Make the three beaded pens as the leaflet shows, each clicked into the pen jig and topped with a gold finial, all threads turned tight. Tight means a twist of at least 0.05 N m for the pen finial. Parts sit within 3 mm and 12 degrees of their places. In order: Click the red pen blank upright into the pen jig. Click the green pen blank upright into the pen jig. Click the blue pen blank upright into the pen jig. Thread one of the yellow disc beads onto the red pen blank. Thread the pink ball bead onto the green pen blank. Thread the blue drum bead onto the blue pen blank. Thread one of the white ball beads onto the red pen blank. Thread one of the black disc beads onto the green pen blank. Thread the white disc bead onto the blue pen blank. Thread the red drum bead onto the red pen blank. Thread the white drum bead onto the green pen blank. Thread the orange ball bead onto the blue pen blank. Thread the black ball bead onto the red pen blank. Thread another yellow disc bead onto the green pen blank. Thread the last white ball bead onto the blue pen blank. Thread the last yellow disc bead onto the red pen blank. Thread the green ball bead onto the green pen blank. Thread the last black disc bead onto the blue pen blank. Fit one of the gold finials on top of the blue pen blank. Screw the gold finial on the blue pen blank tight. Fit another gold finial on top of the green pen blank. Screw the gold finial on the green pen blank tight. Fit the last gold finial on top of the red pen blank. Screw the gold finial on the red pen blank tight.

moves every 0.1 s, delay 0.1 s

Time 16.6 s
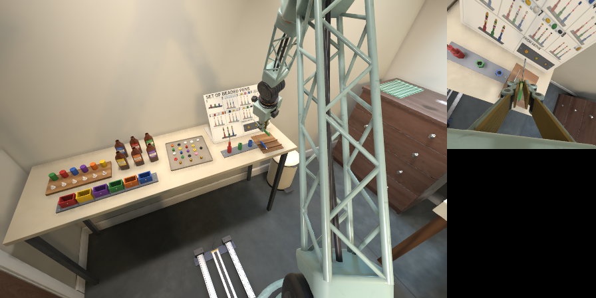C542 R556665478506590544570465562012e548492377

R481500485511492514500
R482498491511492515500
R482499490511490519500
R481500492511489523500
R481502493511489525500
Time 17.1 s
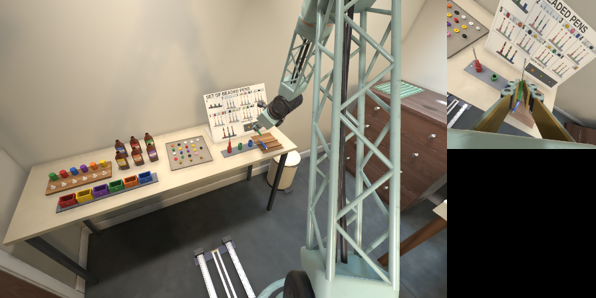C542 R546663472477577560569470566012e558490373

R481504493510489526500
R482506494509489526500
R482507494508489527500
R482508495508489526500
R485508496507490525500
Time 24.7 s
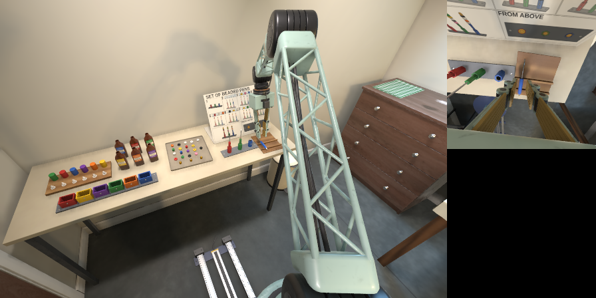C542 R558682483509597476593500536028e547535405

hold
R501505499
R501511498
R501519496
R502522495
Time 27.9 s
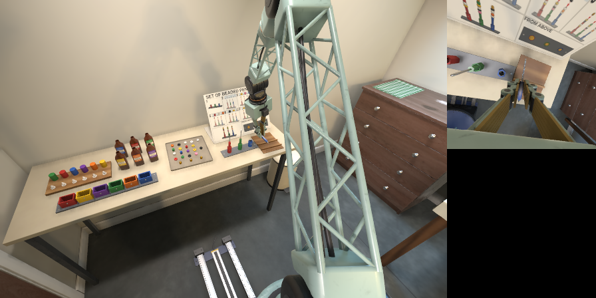C542 R555677479520596518580474553012e540505387

R495484494514489509500
R497491495508493508500
R499497497505497505500
R502498499505498504500
R500496499505497503500
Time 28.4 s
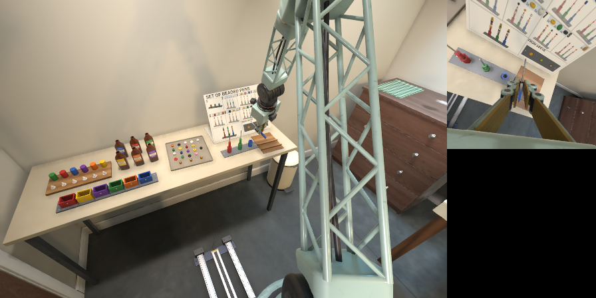C542 R553669476503591542574469560012e548493377

R498496498504497504500
R495498496503496505500
R497498496503497505500
R498497497505496507500
R497494498510493512500
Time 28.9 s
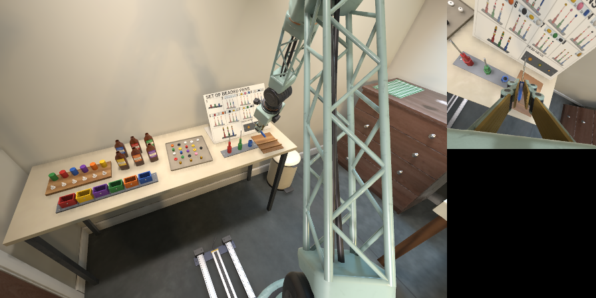C542 R552667476495587549573470561012e552491375

R496492496513491519500
R495493496514489524500
R495496497513488526500
R496499498512488527500
R496502498511488527500
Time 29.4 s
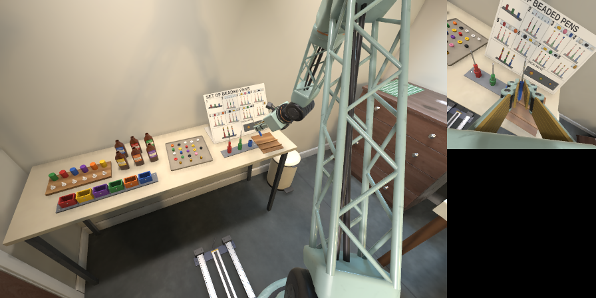C542 R550663474464569563572478566012e570496377

R494506498510487528500
R493508498510487527500
R494509499509488524500
R496509499507490519500
R497511499505495511500
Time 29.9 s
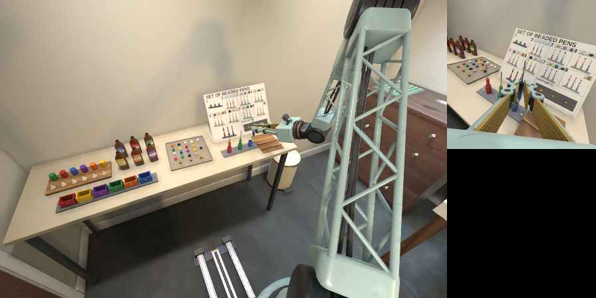C542 R546666473428536560563497578012e594523390

R497512499
R498507500501500501500
hold
hold
R500501500
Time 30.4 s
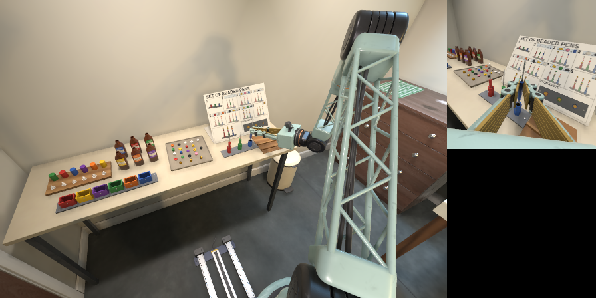C542 R545670473422525557559500581012e599534394

R500505500
R500508500500499500500
R501510500
R501511500
R500513500
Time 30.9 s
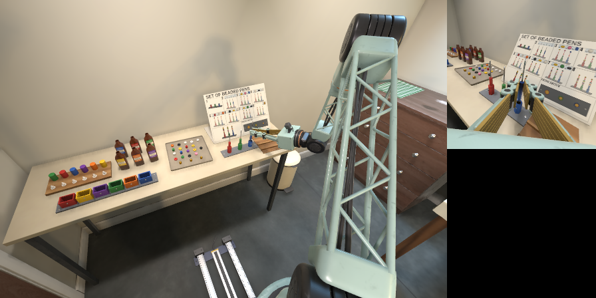C542 R545672473421526556558500581012e599537395

R500514500
R500515500
R500515500
R500514500
R500511500
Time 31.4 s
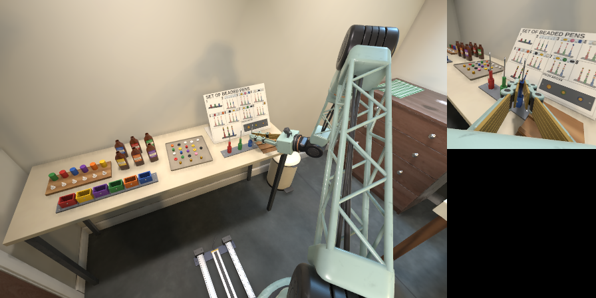C542 R545679473421526556558500581012e600544398

R500508500
R500508500
R500508500
hold
R500504499
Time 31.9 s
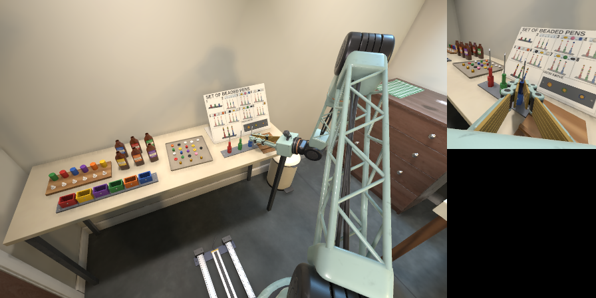C542 R545682474421524557558500581012e601548400

R500502499498500499515
hold
hold
hold
R500499500
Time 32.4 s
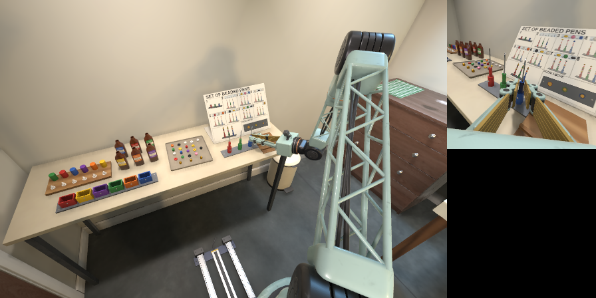C542 R545683473421525556558500581023e601547399

R500499500500500499500
hold
hold
R504498497
R509495493
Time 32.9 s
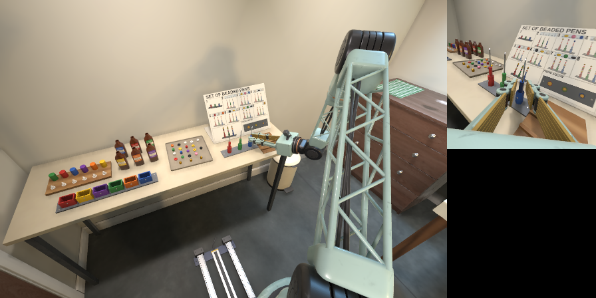C542 R545683473422526556558500581028e601546399

R515490488
R515485486499501499500
R505479489496503495500
R491475492493506490500
R480473495492507487500
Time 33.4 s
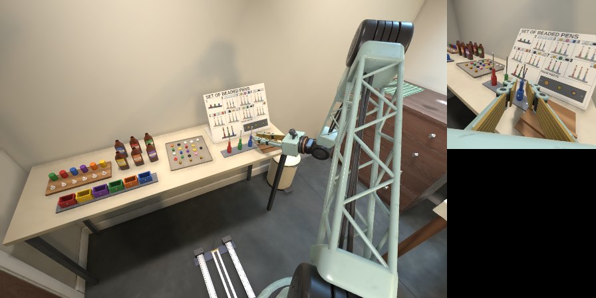C542 R550676468424529558561500579028e603537393

R476472496492507485500
R474472497493506485500
R468473496492506484500
R462476496491506483500
R457481495491506482500
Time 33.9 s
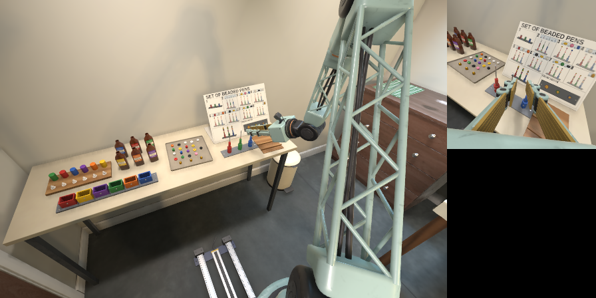C542 R538662465442553562570493571028e578504382

R457488495491506483500
R455494495491506485500
R455499496491506486500
R454503497490506487500
R453507498489506487500
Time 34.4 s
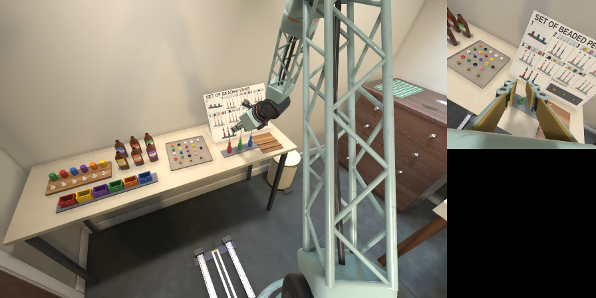C542 R516657463465575557574484566028e545485369

R452513499488508488500
R451518501488509489500
R453522503488509490500
R456524504487509492500
R457525506486511494500
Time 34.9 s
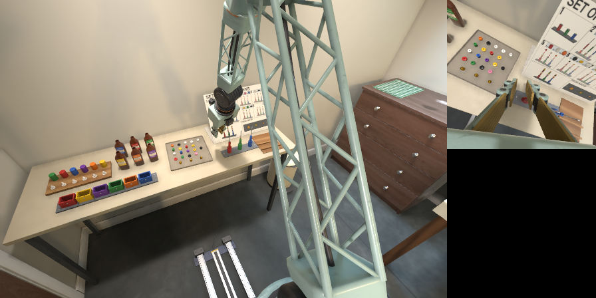C542 R491665462488590542579483559028e516487368

R456528506485512496500
R455531506484513497500
R458530505484513499500
R462526504486511501500
R470522503488509503500
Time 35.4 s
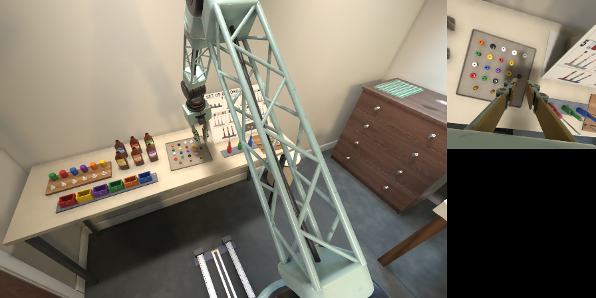C542 R467679465503599515590491543028e495508380

R480515503492507504500
R488510502495504503500
R495504501
R499502501500500502500
hold
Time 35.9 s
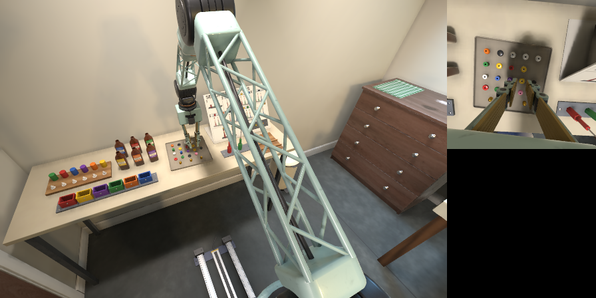C542 R457686466502600500594499534028e489521387

hold
R501505500
R501510501
R501516501
R500517501
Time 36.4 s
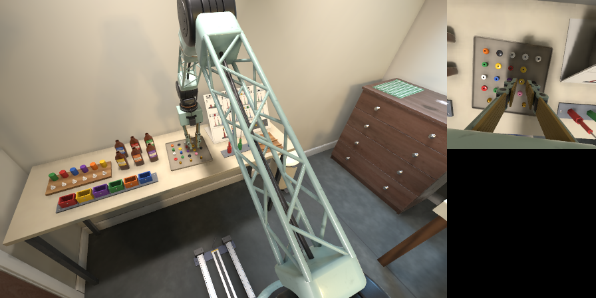C542 R457689466500600500594500534028e490522388

R500515500
R500510500
hold
R500501500
hold
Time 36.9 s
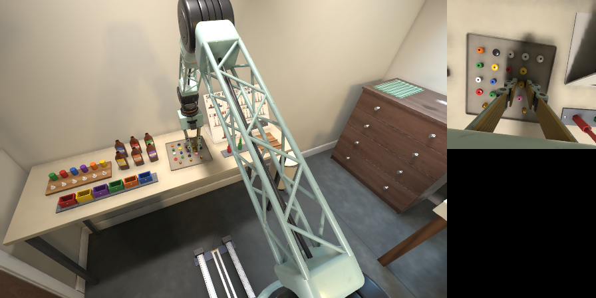C542 R457695467500600500594500534028e489526390

R500500500500500500487
hold
hold
hold
hold
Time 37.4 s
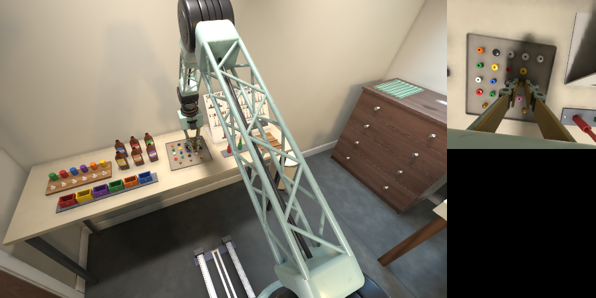C542 R457695467500600500594500534019e489526390

hold
R500494500
R501486500
R507473499
R515466498
R527462498
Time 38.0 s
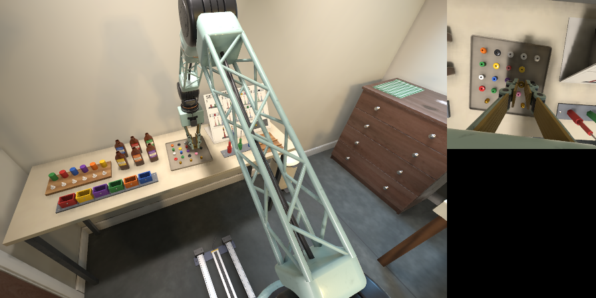C542 R459687466500600501594500534019e491522388

R537464497
R543465497
R543465496
R543465497
R544467497
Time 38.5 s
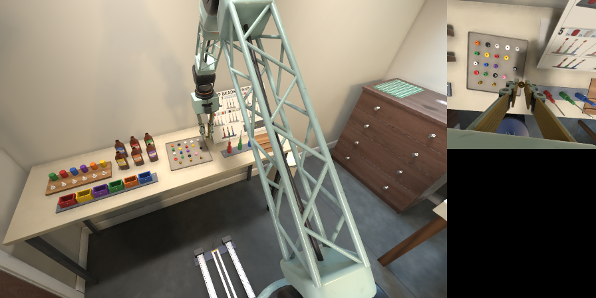C542 R479668464499600501594501534019e505505381

R546471496
R547476497
R544484497
R538492497
R526497498
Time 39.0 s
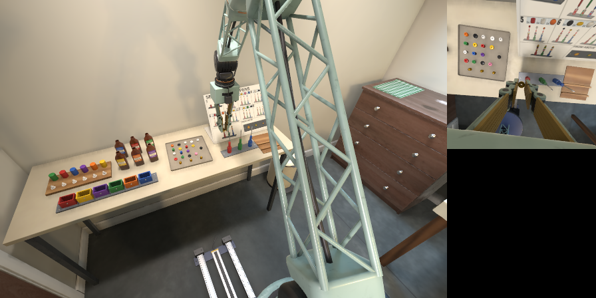C542 R503655463499600501594501534019e520493375

R516499499
R507500499
R503501500
hold
hold
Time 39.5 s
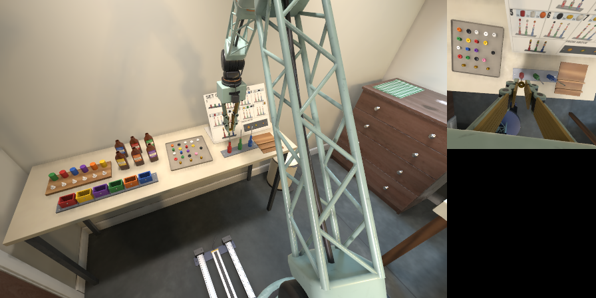C542 R509654462500600500594500534019e524492374

R499504500
R499509500
R500513500
R500514500
R500520500
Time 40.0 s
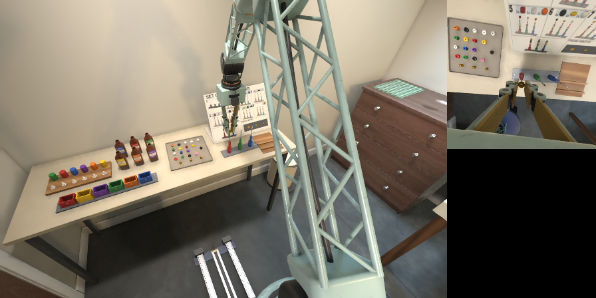C542 R509658462500600500594500534019e524494376

R500527500
R500531500
R500528500
R500521500
R500513500501500500510
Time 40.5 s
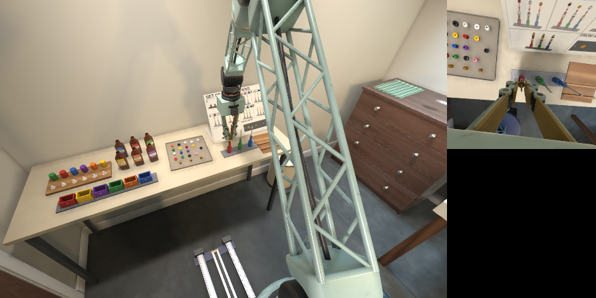C542 R509673462500600499594500534019e523501382

R500505500501500500509
hold
hold
hold
hold
R500495500
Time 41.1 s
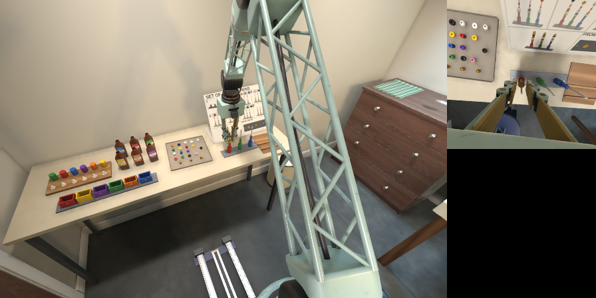C542 R509675462500600500594500534028e522503384

R500487500
R500474499
R500465500
R498461500
R495466500
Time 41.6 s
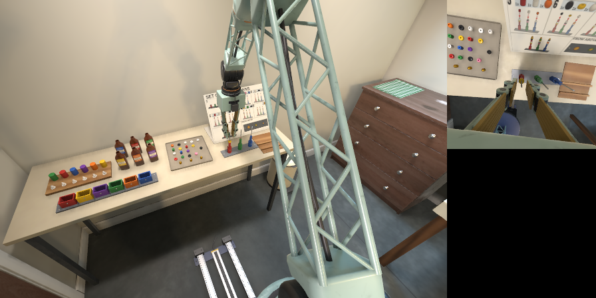C542 R509663462500600501594500534028e523497379

R486477498
R476489498499500500497
R465505497
R458517496
R456526495
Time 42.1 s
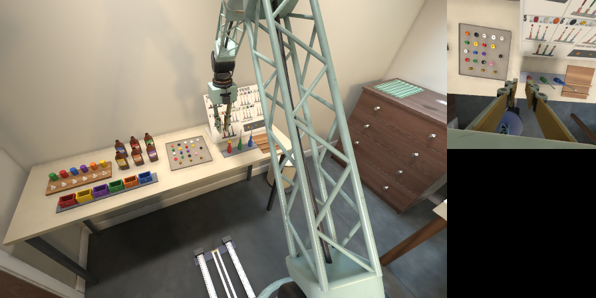C542 R497656461500600500594500534025e518493374

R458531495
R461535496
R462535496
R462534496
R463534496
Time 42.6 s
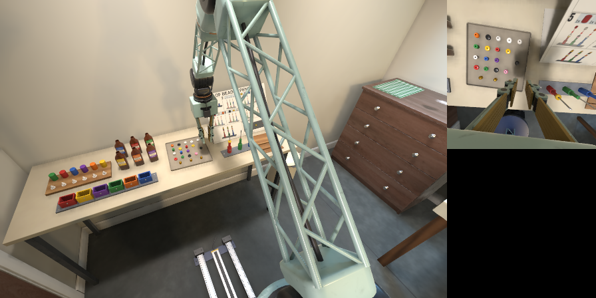C542 R475673458501600499594499534025e503504380

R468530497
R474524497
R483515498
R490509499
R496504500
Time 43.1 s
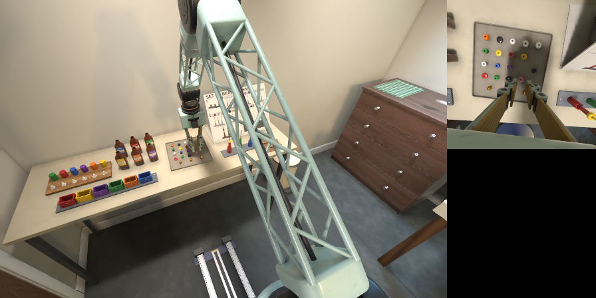C542 R461686457501600500594499534025e492514383

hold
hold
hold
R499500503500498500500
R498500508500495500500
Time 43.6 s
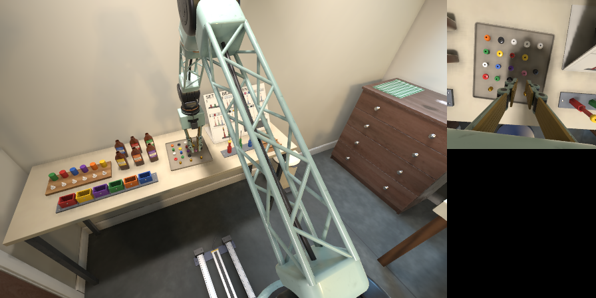C542 R460687457500600500594500534025e491515384

R497500513500491500500
R497500516500489500500
R498500514500491500500
R498500509500494500500
R499500504
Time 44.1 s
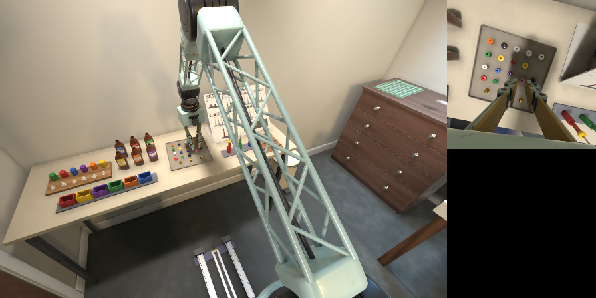C542 R459687464500600499588500548025e491519386

hold
hold
R500504500
R500510500
R500516500
